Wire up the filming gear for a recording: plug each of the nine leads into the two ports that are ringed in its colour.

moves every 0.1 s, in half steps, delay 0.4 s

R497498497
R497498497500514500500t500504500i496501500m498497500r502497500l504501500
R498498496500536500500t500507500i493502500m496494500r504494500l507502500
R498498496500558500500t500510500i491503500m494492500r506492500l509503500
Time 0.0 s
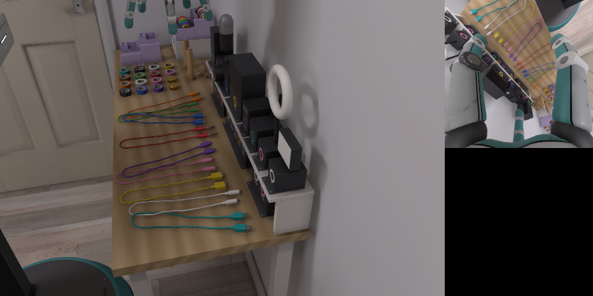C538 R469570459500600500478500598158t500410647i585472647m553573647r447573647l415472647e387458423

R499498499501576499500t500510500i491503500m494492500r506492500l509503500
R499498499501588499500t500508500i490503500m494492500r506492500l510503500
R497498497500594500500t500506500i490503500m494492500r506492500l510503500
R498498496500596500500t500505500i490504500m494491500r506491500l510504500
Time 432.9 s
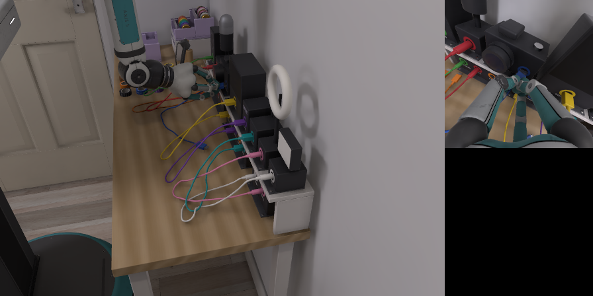C538 R492636502578542546516557420004t500491648i493502638m509502645r498513649l481493652e429509468

hold
hold
hold
hold
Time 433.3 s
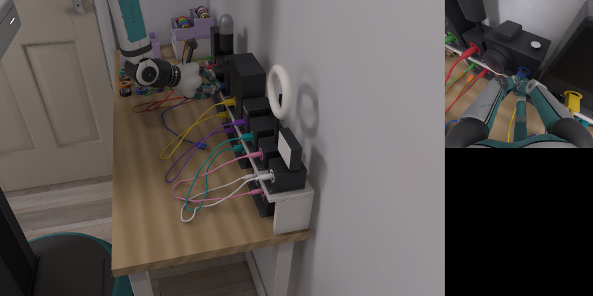C538 R492636501569547555513566426005t500491648i493502638m509501645r499513649l480493652e430506462

R504496498
R504494498
R507494498
R508492497
R510492498t500499499i519494510m497507502r497497498l512504494
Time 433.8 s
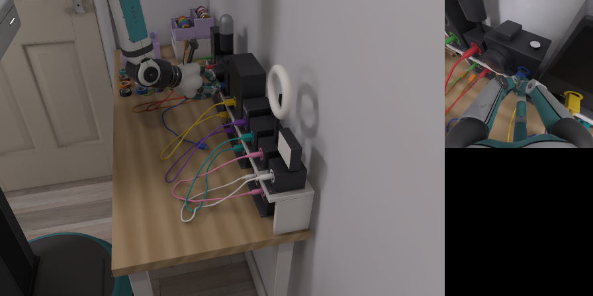C538 R492636501569547555514566427005t500491648i493502638m509501645r499513649l480493652e430506462

R511494499t500497499i524492511m497510501r496497497l512504493
R511496499t500498499i527491512m499509502l514505492
Ri530490514m499509502r496495497l516505491
Ri531490514m498505500l517505490
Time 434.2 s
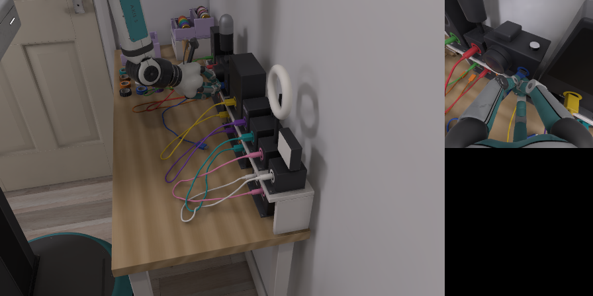C538 R492635501569547555514566427005t500491648i494502638m509502646r498513649l480493652e430506461

Ri533490516m497501500r496494498l517506490
R501500499500500500500i535489516r495493499l517507490
Ri536488517m498499500r495492499l517508490
Ri534488514r496493499l514507491
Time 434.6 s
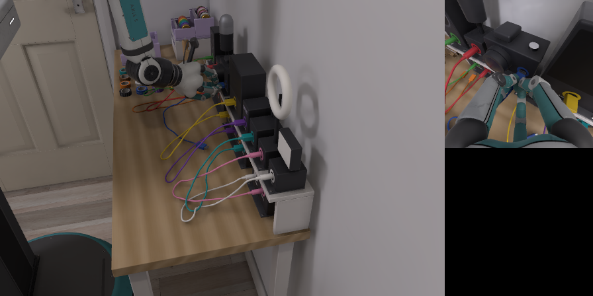C538 R492635501568547555513566427010t500488647i499500638m509509647r497514646l482493650e430506461

Ri533488513m496497498
Ri533487513m496496497r497493499l511507492
Ri534487513m495496497
Ri534486512m495495496r500494498l510507493
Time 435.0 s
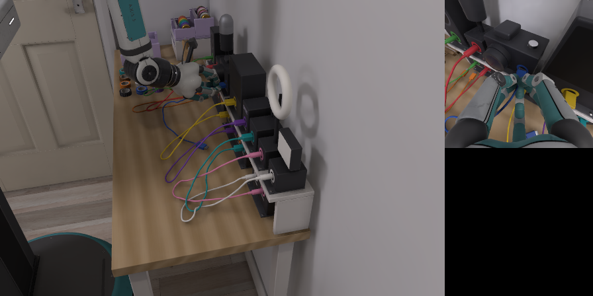C538 R491635499568548555513566426011t500488647i508499643m510512649r493511646l490495646e430505461

Rm499497498r502496498
Rm500498499r502496498l509506494
R512500511501506496500i533485512l508505495
R511502515503512494500r503497498
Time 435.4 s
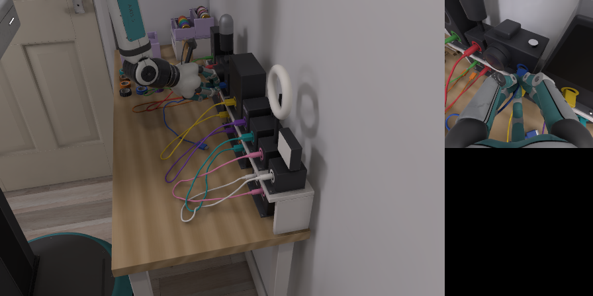C538 R491635499568548555513566426010t500488647i510499645m507511648r489507647l491497645e430505460

R511504518502516491500i532484511r504497498
R514504521502516491500r503499499l506505496
R514506521502516491500i530483510r503500499l505504497
R517504520502514491500m499497499l499500501
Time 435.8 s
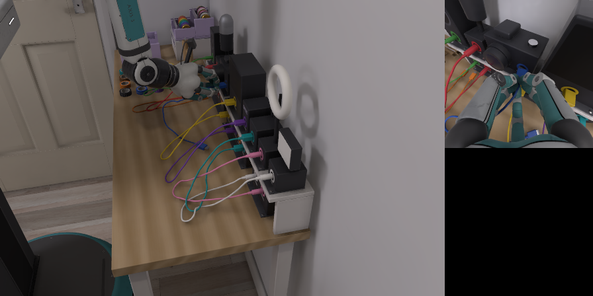C538 R490635499571547553511567426010t500488647i511499645m507512647r490508647l492497645e430506463

R514500515503508494500i489504497m502496500l497498502
Ri475511492l497497502
Ri476511492r505498498
Ri486507494r506498498
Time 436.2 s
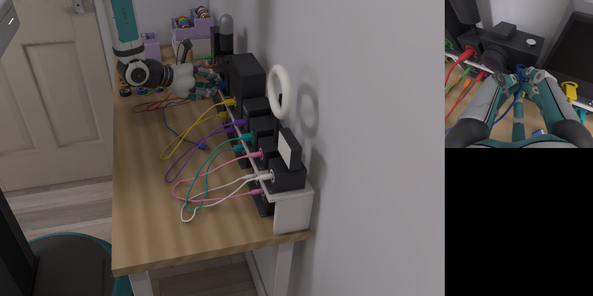C538 R490636501580542544505567426010t500488647i536485655m504512646r491510648l493499644e429509470

Rm506497502r507498498l498499501
hold
Rm508498503r507498497l499500501
Rm509498504
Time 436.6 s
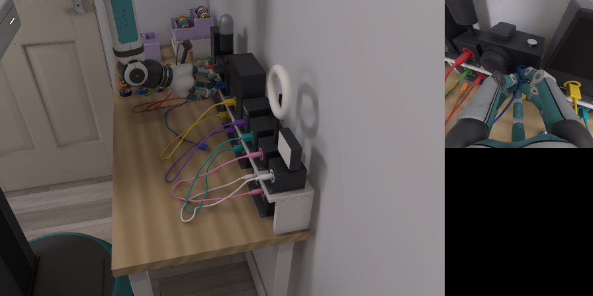C538 R491636502581541542504567426009t500487647i515494649m502511645r490510648l490497646e429510471

Rt500500499i500500499m511500504r506499497l499500500
R506496503t500496499i503499499m515504504r504502497l497499500
R503496503t500500499i500500499m514502504r503500499l500500499
R503496500t500497500i503500499m516505504r499502500l497499500
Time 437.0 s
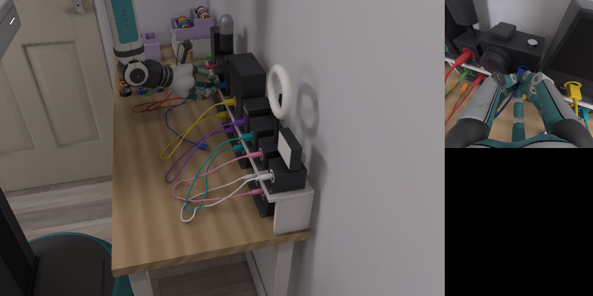C538 R491636502581541542504567426007t500487647i512496647m502509645r492510647l488496647e429510471

R503494500t500499501i501500500m516505505r499501500l498500500
R501494499t500495500i505499500m518509504r497504499l495499500
R498494496t500493500i507498500m521513504r496506500l493498500
R493492493494500497500t500492500i508497500m522516503r495507500l492497500
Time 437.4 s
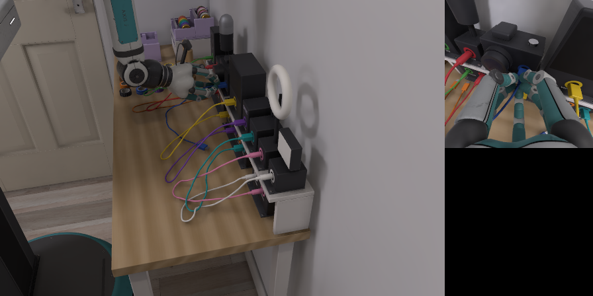C538 R490637503581541542504567426010t500486646i514495647m505509645r492512647l487495647e428510472

R480490490486500498500t500494500m507510501
R468480485479500500500m493502499
R464474481476502500500t500502500i499500500m490499498r501499500l502501500
R465482474482512505500t500504500i497501500m491496499
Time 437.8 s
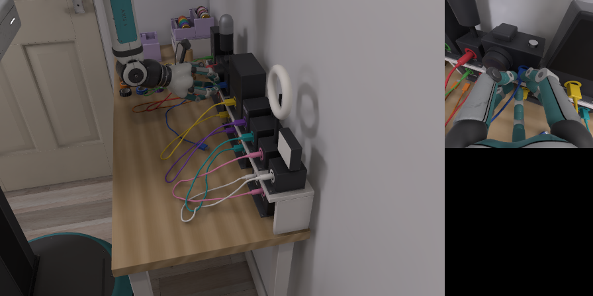C538 R490636502581541541505566425033t500478647i520493646m524520648r488517647l480494647e428509472

R469496472491522513500t500503500m494496499
R472504472494526516500m496496500r501499500
R472506472494528516500t500502499i498501499m498498499r501498499l503501499
R472510472494528516500t500501500i499500500m498498500r500499500l501500500
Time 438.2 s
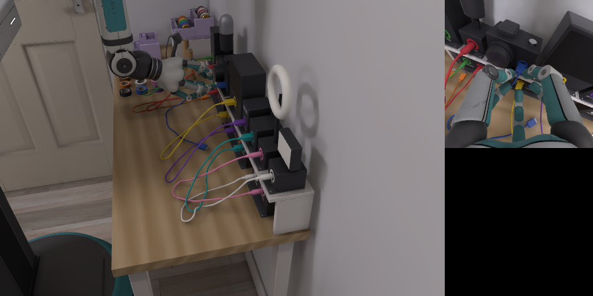C538 R483632498582548532501554416032t500478647i522493646m517522647r487518647l479493647e423501474

R473514473494528516500t500500501m499498500
R479522476491528516500t500499500l499500500
R485528481491528516500l499500500
R489534485494528516500
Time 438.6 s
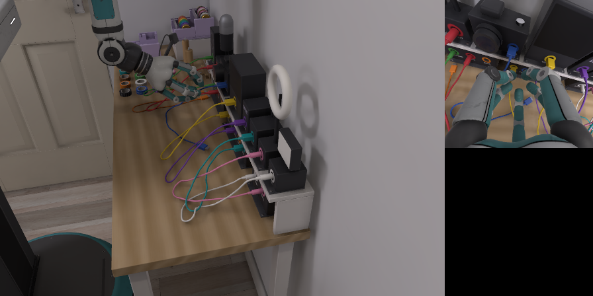C538 R477634491580559513478549416026t500480646i520493646m513518646r488517646l481494646e418496479

R494536486494528516500
R497538489494528516500
R498538490494528516500
R500538492492528517500
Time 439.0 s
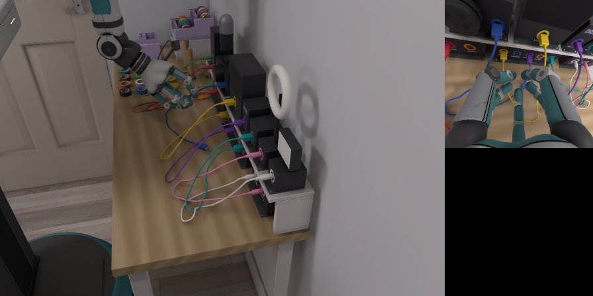C538 R473641487573568493455540420026t500479646i520493646m512517647r487517646l480494646e416497484

R501538493492528517500
R503536494494526516500
R503534494495524514500
R501520496498516509500
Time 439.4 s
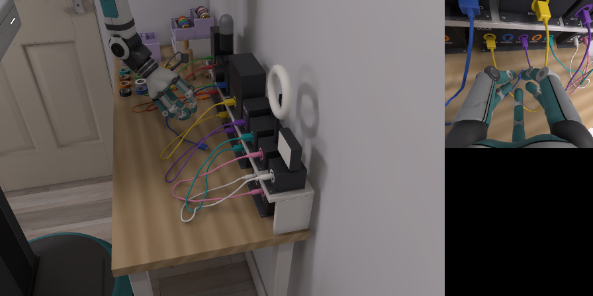C538 R472650484560576474434529430026t500479646i520493646m512517647r487517646l480494646e417503488

R498506496
hold
hold
hold
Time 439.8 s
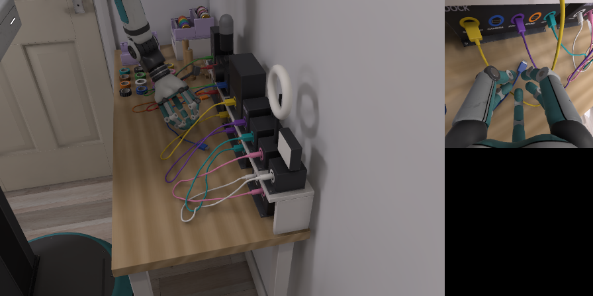C538 R473657484548580463422519441026t500479646i520493646m512517647r487517646l480494646e418509489

R506506487500498500500
R514514478500494500500
R520520472500492500500
R520524472500492500500
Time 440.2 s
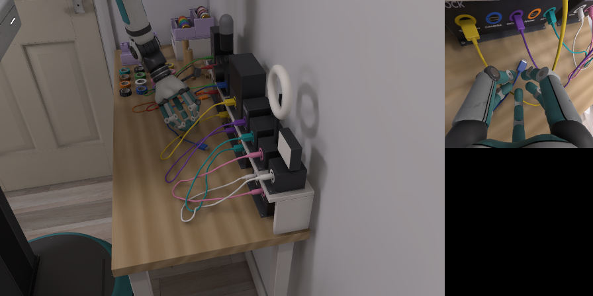C538 R473658483547580462421519442026t500479646i520493646m512517647r487517646l480494646e419510490

R517526475500494500500
R512526481500494500500
R506522487
R507518493
